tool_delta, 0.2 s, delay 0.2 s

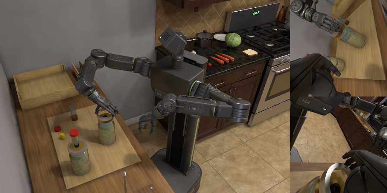R -202 892 1052, 5 100 -1, 96 -5 -27, 81, tips -5 -15 98, 18 103 95, 3 84 102, -11 84 100, -25 100 76. L 8 860 875, -12 95 -30, 93 0 -36, 24, tips 13 -14 104, 13 -65 106, 6 -36 62, -8 -34 55, -18 -33 50. Camera 2004, 0 60 80, 100 -1 0

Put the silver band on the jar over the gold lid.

R500499519501499500499t500506502i500500500m500497500r501495501l500500500 L500500500500500500499t500500500i500500500m500500500r500500499l500500500
